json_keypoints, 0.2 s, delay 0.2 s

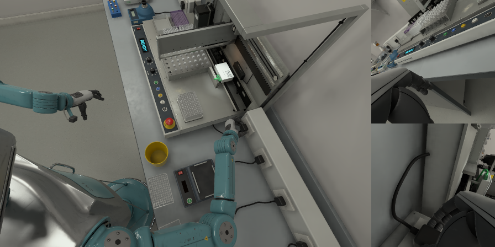R 652 -448 76, 53 -66 -53, 74 67 -10, 31, tips 13 21 124, 19 67 125, 4 66 124. L 406 209 112, 0 0 -100, -100 0 0, 96, tips 15 12 123, 21 -106 124, 4 -106 125. Camera 223 -312 856, 38 13 -91, 44 -89 5
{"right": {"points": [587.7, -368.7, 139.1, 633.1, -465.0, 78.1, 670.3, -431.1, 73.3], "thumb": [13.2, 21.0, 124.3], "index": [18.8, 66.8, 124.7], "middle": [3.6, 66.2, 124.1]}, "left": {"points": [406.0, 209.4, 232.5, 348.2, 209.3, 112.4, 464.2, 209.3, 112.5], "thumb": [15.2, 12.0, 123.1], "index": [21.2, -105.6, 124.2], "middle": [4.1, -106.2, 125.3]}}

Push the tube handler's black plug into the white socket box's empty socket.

{"right": {"points": [583.7, -367.1, 141.4, 626.5, -465.3, 80.5, 668.4, -427.3, 75.1], "thumb": [12.6, 17.2, 124.3], "index": [16.5, 70.9, 124.9], "middle": [3.2, 70.0, 124.3]}, "left": {"points": [406.9, 208.8, 232.4, 349.0, 208.8, 112.3, 465.0, 208.8, 112.4]}}
